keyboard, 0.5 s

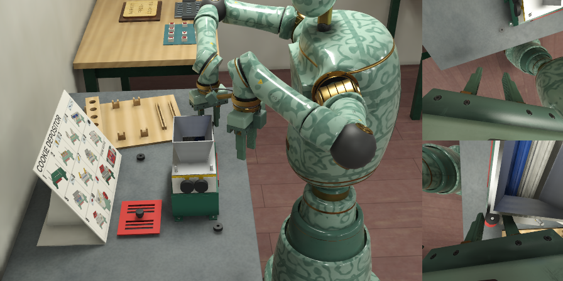R -30 959 1522, 0 100 0, -92 0 -39, 36. L 66 798 1148, 1 100 -1, 50 0 87, 42. Base. Camera 1125, -1 56 83, 100 2 0

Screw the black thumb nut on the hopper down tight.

R> q56
